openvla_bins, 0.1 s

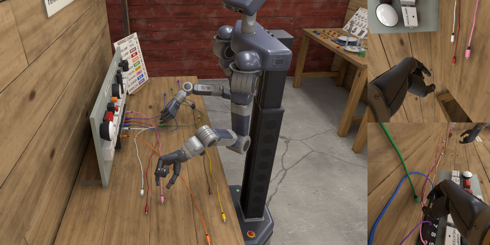R -127 -13 1686, -77 55 31, 3 52 -85, 12, tips 15 27 124, 15 66 125, 7 43 74, -10 40 66, -21 39 59. L -76 227 1092, -28 92 -27, 93 19 -31, 13, tips 15 -27 124, 15 -67 125, 7 -44 74, -10 -40 66, -21 -39 60. Base. Camera 1733, 0 -85 -52

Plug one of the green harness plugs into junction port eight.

129 133 131 128 130 129 32 128 128 128 128 128 128 128 128 128 128 128 128 128 128 128 128 128 128 128 128 128 36 128 128 128 128 128 128 128 128 128 128 128 128 128 128 128 128 128 128
